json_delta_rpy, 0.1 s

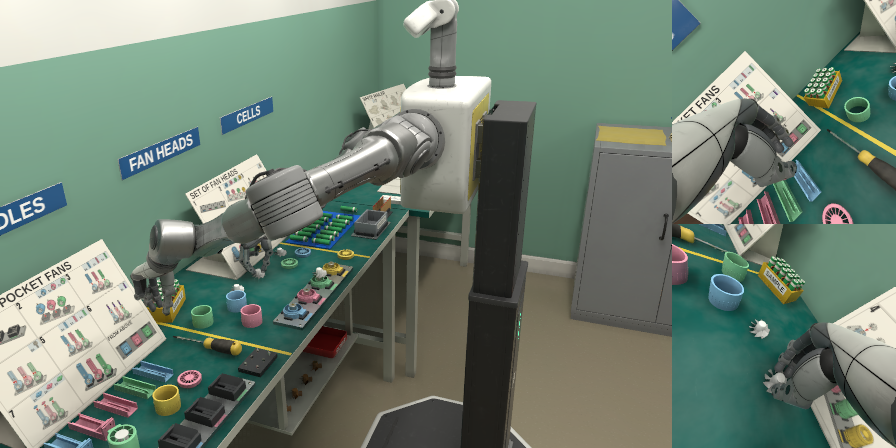R 600 30 27, -1 0 -100, 77 64 0, 17, tips 16 34 134, 25 67 135, 7 68 136, -11 44 72. L 571 502 169, 0 0 -100, -97 26 0, 22, tips 15 -32 134, 26 -69 135, 7 -70 135, -11 -44 71. Base. Camera -268 1404 863, 37 -84 -40, -92 -39 -4

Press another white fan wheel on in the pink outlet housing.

{"right": {"grip": 0.16, "index": {"index_x": 0.0, "index_y": -1.0, "index_z": 0.2}}}
